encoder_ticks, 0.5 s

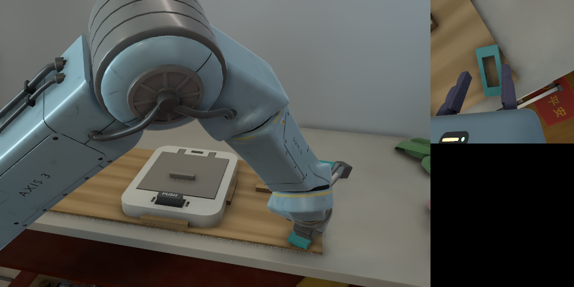R joints 87 44 33 107 -153 -7 -67, 389 -493 46, 56 -23 -80, -38 -92 0, 51. Torso joints 469. Base. Camera -192 -414 507, 87 18 -46, 20 -98 1
3038,2554,2428,3264,304,1965,1283,51,469,0,0,2048

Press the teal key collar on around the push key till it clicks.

3025,2575,2420,3259,348,1983,1227,51,469,0,0,2048
